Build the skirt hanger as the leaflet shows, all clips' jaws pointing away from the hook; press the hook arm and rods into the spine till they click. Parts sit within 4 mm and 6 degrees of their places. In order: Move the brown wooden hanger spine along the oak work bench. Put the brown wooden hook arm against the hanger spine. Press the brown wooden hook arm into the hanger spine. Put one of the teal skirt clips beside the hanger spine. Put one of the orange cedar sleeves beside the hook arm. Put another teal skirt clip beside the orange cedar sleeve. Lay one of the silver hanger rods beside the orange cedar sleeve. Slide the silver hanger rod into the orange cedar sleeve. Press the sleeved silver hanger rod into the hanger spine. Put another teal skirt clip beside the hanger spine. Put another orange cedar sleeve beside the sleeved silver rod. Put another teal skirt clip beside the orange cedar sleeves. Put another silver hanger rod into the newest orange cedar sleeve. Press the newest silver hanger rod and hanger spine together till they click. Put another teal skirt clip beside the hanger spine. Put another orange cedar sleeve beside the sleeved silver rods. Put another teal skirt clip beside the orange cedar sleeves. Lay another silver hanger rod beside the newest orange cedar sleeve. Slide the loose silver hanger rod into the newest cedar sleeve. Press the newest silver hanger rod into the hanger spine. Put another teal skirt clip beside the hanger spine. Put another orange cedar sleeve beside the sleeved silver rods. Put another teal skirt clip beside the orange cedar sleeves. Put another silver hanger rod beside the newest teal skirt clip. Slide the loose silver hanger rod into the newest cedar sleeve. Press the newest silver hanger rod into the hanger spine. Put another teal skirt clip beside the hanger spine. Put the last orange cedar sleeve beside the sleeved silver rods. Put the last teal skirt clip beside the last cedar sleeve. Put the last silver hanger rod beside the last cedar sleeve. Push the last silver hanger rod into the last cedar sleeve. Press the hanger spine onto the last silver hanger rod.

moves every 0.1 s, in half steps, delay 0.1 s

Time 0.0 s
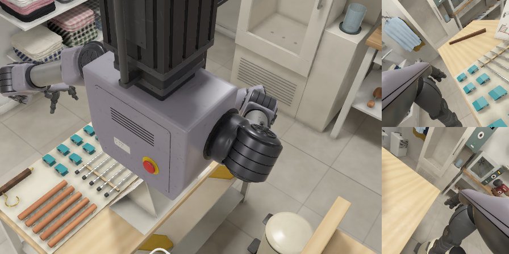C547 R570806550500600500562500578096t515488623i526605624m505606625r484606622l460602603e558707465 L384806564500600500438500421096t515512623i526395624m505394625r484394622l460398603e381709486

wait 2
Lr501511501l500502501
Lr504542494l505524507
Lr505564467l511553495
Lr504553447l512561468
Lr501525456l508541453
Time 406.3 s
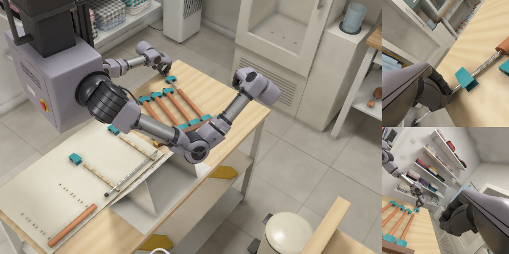C547 R558772566482587546468450581000t514540624i521550625m505550624r488541560l473539555e515773484 L482852678496599515416504447002t515462624i521445625m505445625r488457556l472459551e415785598

hold
hold
L504500492
L510500483
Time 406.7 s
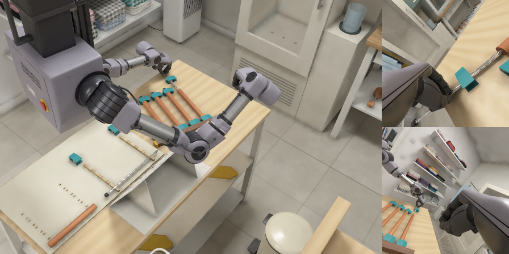C547 R558772566482587546468450581000t514540624i521550625m505550624r488541560l473539555e515773484 L482852678496599515416504447002t515462624i521445625m505445625r488457556l472459551e415785598

L515500476
L517500472
L520502465498500501500
L525502459
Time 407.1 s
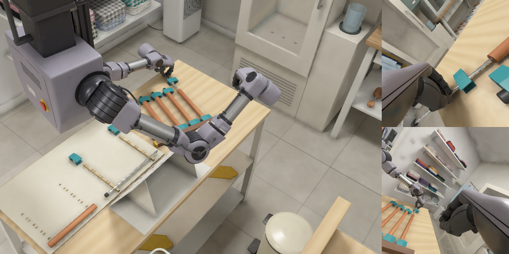C547 R558772566482587546468450581000t514540624i521550625m505550624r488541560l473539555e515773484 L485853673496599515416504447002t515462624i521445625m505445625r488457556l472459551e416786595

L531500453
L530500451
L529502454499500498500
L529500457
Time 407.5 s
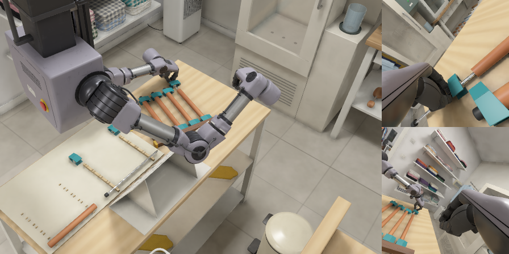C547 R558772566482587546468450581000t514540624i521550625m505550624r488541560l473539555e515773484 L492853663495599514416504447002t515462624i521445625m505445625r488457556l472459551e419787588

L517500474
hold
L500500500
L500500500
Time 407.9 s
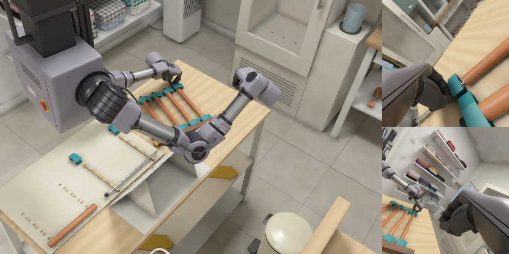C547 R558772566482587546468450581000t514540624i521550625m505550624r488541560l473539555e515773484 L495853658496599514416504446002t515462624i521445625m505445625r488457556l472459551e421788584

hold
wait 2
Lt501492497i500506498m500503499
Lt499500500i500501500m500501500
Lt500501500i500499500m500499500
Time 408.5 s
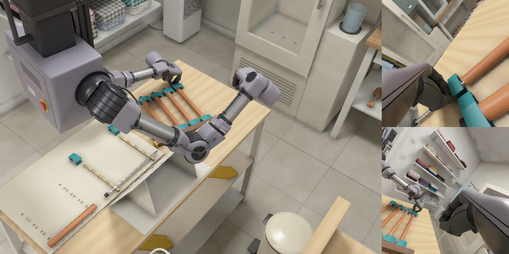C547 R558772566482587546468450581000t514540624i521550625m505550624r488541560l473539555e515773484 L495853658496599514416504446003t515463624i521445625m505445625r488457556l472459551e421788584

hold
Lt501500500i500499500m500498500
Lt500501500i500499500
Lt500505500i501495500m500495500
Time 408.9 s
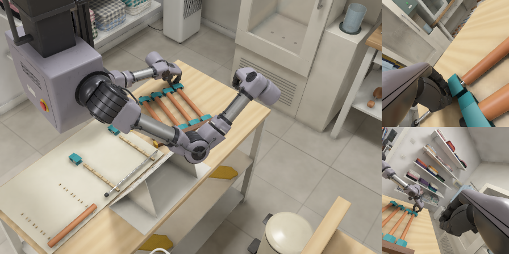C547 R558772566482587546468450581000t514540624i521550625m505550624r488541560l473539555e515773484 L495853658496599514416504446006t515465624i521443626m505444625r488457556l472459551e421788584

Lt500506500i501493500m500494500r500502504l500502504
Lt500504500i501494500r500501505l501503505
Li500497500r500501505l500501505
Lr500501506l500501505
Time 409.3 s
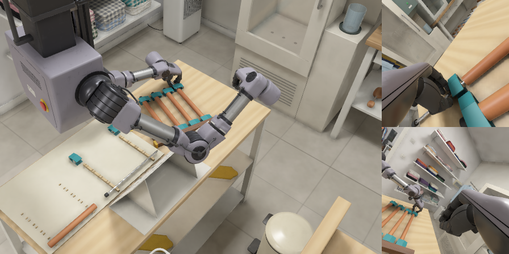C547 R558772566482587546468450581000t514540624i521550625m505550624r488541560l473539555e515773484 L495853658496599514416504446017t515470624i522437626m505438625r488459559l473461554e421788584

hold
R506504501492502498500 L500494500r500501504l500501503
R518514505478508496500 L500482500
R524520508469512494500 L500472500
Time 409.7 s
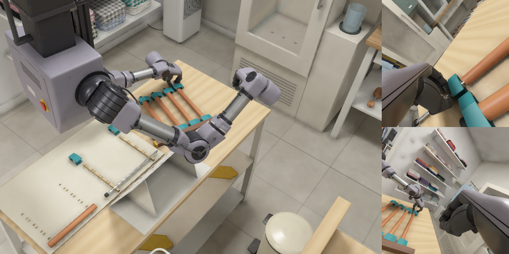C547 R558773565483588544468452582000t514540624i521550625m505550624r488541560l473539555e515773485 L495852658496599514416504447018t515470624i522436626m505437625r489460565l473462559e420788584

R526520507469512494500 L499470503
R528522505467512493500 L498470504
R527522508466514492500 L494472509
R526522509466514492500 L487474521497500499500
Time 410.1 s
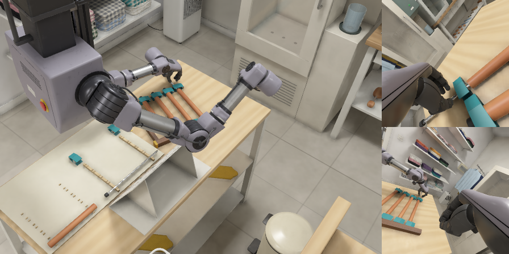C547 R565778566489596524475474593000t514540624i521550625m505550624r488541560l473539555e515770496 L495846658496599514416504447018t515470624i522436626m505437625r489460566l473462559e420789583

R524522508467512493500 L480480531
R524524508466512492500 L475484538494500499500
R523526509466512492500 L475486538
R518532512466512492500 L473486539494500499500
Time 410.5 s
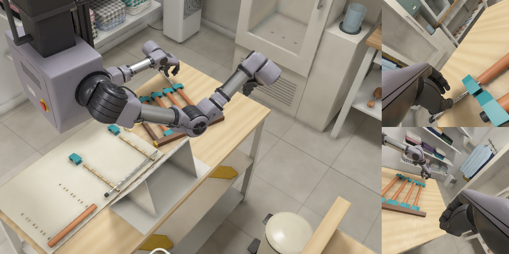C547 R570783567496600500484499599000t514540624i521550625m505550624r488541560l473539555e514765509 L491842664497599512416503446018t515470624i522436626m505437625r489460566l473462559e418789587

R512536514466512492500 L474488537
R495546518468512492500 L472488538496502498500
R475558519471510493500 L472486538496502498500
R451568523479508495500 L472486538494500499500
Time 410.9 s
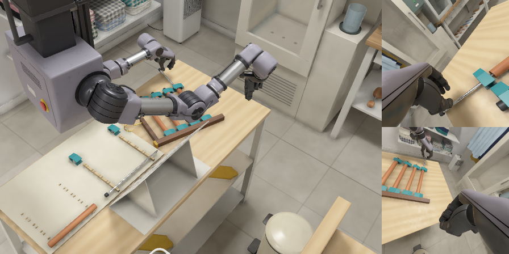C547 R572792569500596473494527596000t514540624i521550625m505550624r488541560l473539555e508761523 L484838673498600508415503447018t515470624i522436626m505437625r489460566l473462559e413787596

R433568526491504497500 L473488539
R425564524496500498500 L474488537496500501500
R422564524 L474488537494500499500
R423564525 L475486538496500498500
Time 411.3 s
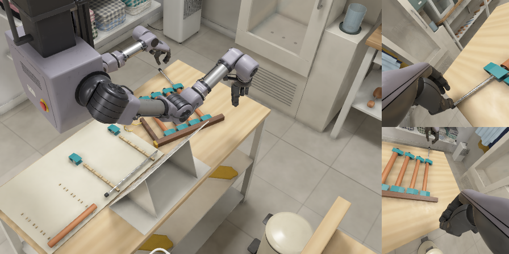C547 R559805574501594466498534594000t514540624i521550625m505550624r488541560l473539555e498771526 L479836681498600505415501447018t515470624i522436626m505437625r489460566l473462559e411785602

R426568523 L475486538496502498500
R443576516 L474488537
R465590512 L474488537497500499500
R484574506 L480490528496500498500
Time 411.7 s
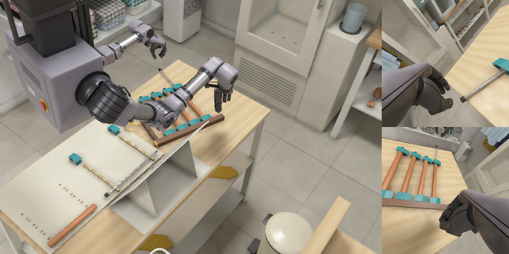C547 R544821578501594466497534594000t514540624i521550625m505550624r488541560l473539555e484780526 L473833689500600502415501448018t515470624i522436626m505437625r489460566l473462559e408781609

R496538501 L491494516497500499500
hold
hold
hold
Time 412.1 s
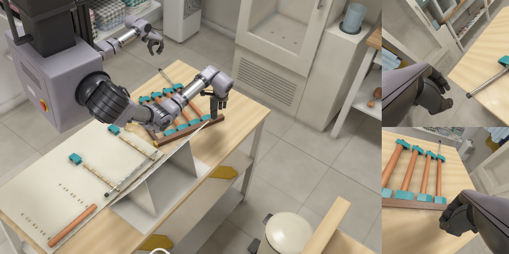C547 R542830579501594466497534594000t514540624i521550625m505550624r488541560l473539555e481782526 L471832693500600500415500448018t515470624i522436626m505437625r489460566l473462559e407779613

R498504501 L500504500
R500518500e500518500 L500518500e499520498
R500534500e500536500 L500534500e499538498
R499544498e500544500 L499546498e499546498
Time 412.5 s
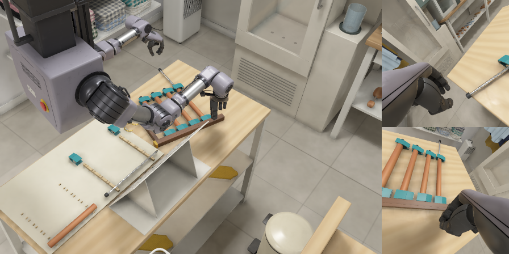C547 R542832579501594466497534594000t514540624i521550625m505550624r488541560l473539555e481784525 L471833693500600500415500448018t515470624i522436626m505437625r489460566l473462559e407780613

R500546500e500544500 L500546500e500544500
R500544500e500542500 L500542500e500544500
R500532500e500538500 L500530500e497538499
L500516500e498522501
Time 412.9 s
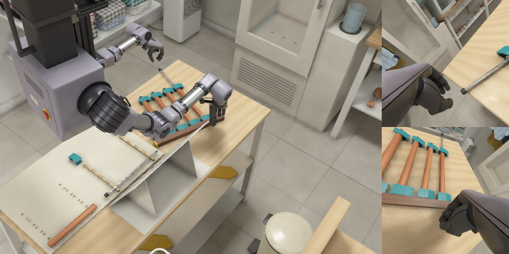C547 R542842579501594466497534594000t514540624i521550625m505550624r488541560l473539555e481794525 L471843692500600500415500448018t515470624i522436626m505437625r489460566l473462559e407790613

hold
hold
R500502500
hold
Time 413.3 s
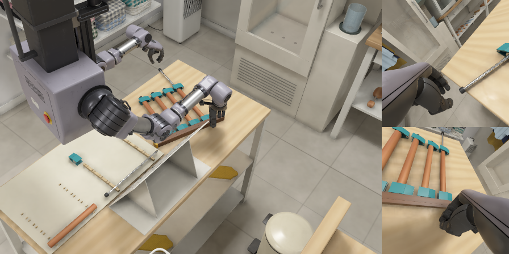C547 R542844579501594466497534594000t514540624i521550625m505550624r488541560l473539555e481796526 L471845693500600500415500448018t515470624i522436626m505437625r489460566l473462559e407793613

L500502500t500499500i500502500m500501500
R500510500 L500512500t500496500i499506500m500505500
R500522500 L500526500
R500528500 L500532500t500496500i499506500m500505500
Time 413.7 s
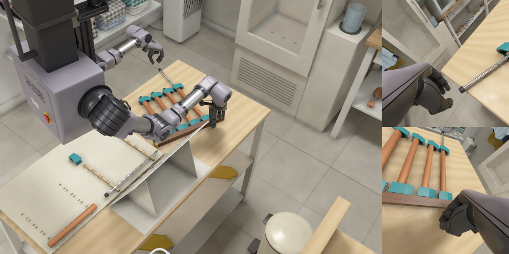C547 R542845579501594466497534594000t514540624i521550625m505550624r488541560l473539555e481796525 L471846693500600500415500448015t515469624i522438626m505438625r489460566l473462559e407793613

R500528500 L500532500t500496500i499506499m500505500
R499526503 L504526492i499506499m500505500
R498524504 L510516483t500496500i499505500m500505500
R498514504 L517508472t500496500m500505500
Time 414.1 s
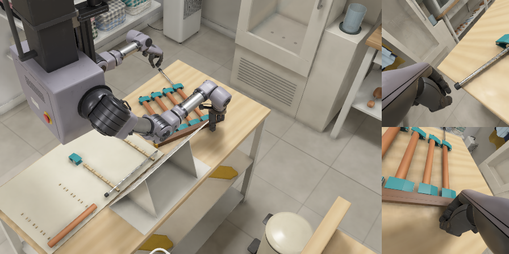C547 R542851579501594466497534594000t514540624i521550625m505550624r488541560l473539555e481797525 L471853692500600500415500448003t515464624i521446625m505445625r489460566l473462559e409792613

R497506507 L524502460t500496500i500502500
R496502508 L532498447t500496500
R496500508 L540498437t500498499i500502499m500502499
R496500505m500499500 L541498436t501488496i499507498m500506497r500500499l500500499
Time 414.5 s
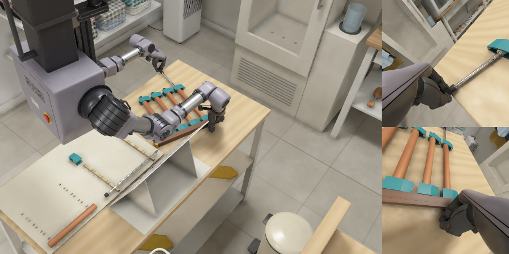C547 R541853581501594466497534594000t514540624i521550625m505549624r488541560l473539555e481796526 L476854684500600500415500448000t515460624i521448626m505450626r489460566l473462559e410797606

L538500438t502482493i499510496m500508495r500500497l500500497
L528500452t501492497i500505498m500503498
L520500469t501498500i500502499m500500499r500500497
L514500481m500500501r500500497l500500498
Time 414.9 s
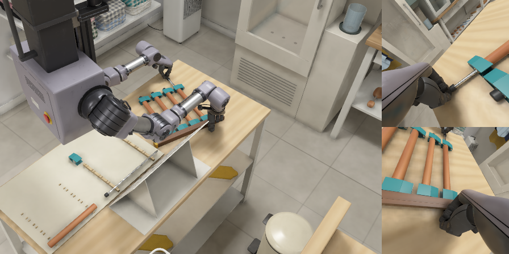C547 R541853581501594466498534594000t514540624i521550625m505549625r488541560l473539555e481796526 L485853670500600500415500448000t515458624i521449626m505452624r489460563l473462557e413801596

L510500483t501498499i500503499m500501500
L505500489r500499498l500499498
hold
hold
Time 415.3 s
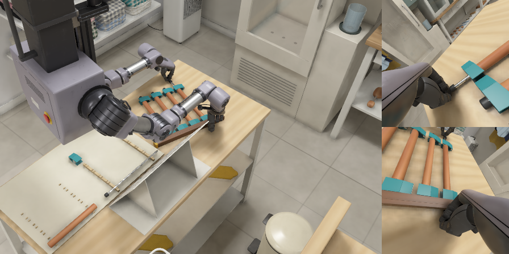C547 R541853581501594466498534594000t514540624i521550625m505549625r488541560l473539555e481796526 L487853667500600500415500448000t515459624i521449626m505451625r489460561l473462555e415801594

hold
hold
L508500487l500500501
L515500473
L517502472
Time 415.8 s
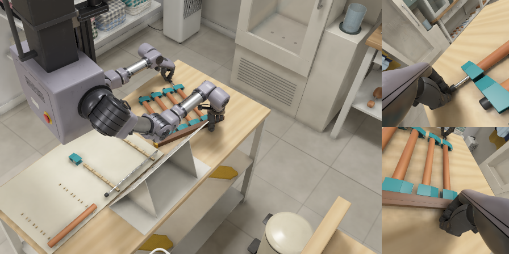C547 R541853581501594466498534594000t514540624i521550625m505548624r488541560l473539555e481796526 L488853666500600500415500448000t515459624i521449626m505451625r488459560l473461554e415802593

L511500481
L507500486
L507500486
L505500489
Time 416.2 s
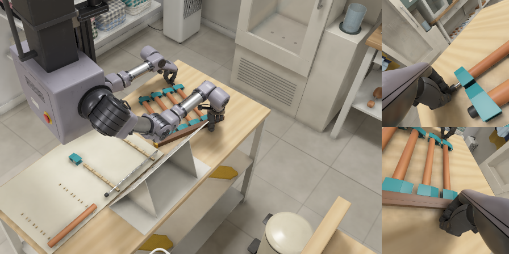C547 R541853581501594466497534594000t514540624i521550625m505548624r488541560l473539555e481796526 L491853661500600500415500448000t515459624i521449626m505451625r488459560l473461555e417802589

L504500495
hold
hold
hold
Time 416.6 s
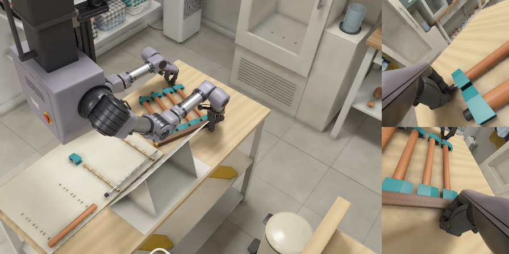C547 R541853581501594466497534594000t514540624i521550625m505548624r488541560l473539555e481796526 L492853660500600500415500448000t515459624i521449626m505451625r488459560l473461555e417802588

hold
R494502506 L503500493
R492500513 L507500488
R490500517 L507502486
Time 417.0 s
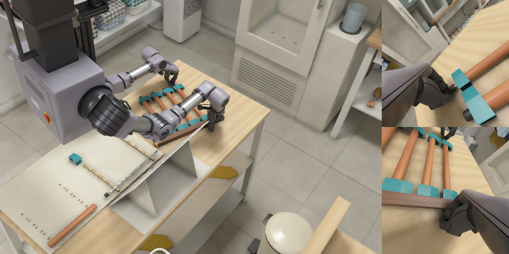C547 R540853582501594466498534594000t514540624i521550625m505548624r488541560l473539555e481796526 L492853659500600500415500448000t515459624i521449626m505451625r488459560l473461555e417802588

R488502518 L507502486
R485504517 L510502483
R485506517 L511502481
R484506516m500506502 L510502479i500502499
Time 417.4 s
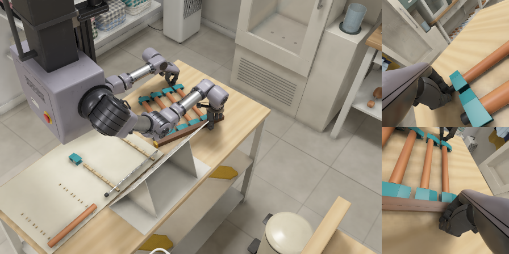C547 R540852584502594466498534594000t515538625i521549625m505542622r488541560l473539555e480795528 L493853658499600501415500447000t515460624i521450625m505451625r488459560l473461555e418803586

R482506517i500501500 L510504479496500498500t500497499
Rt501507498m500508503 L512504478
Rt501507498
Ri500504501
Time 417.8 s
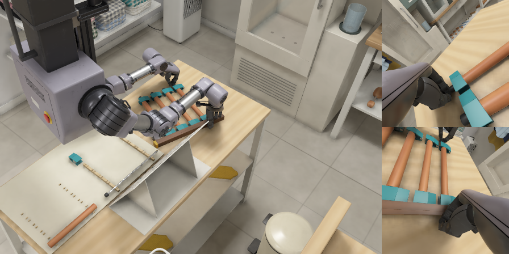C547 R539851586502594466499534594000t515536625i520545623m505540621r488541560l473539555e480795529 L493853658499600501416500446000t515460624i521450625m505451625r488459560l473461555e418803586

Rt501507498
Rm500509504
L510504479
R491514497 L504504488
R493514490t500506498i500505502 L499504498
R499514484 L493502507
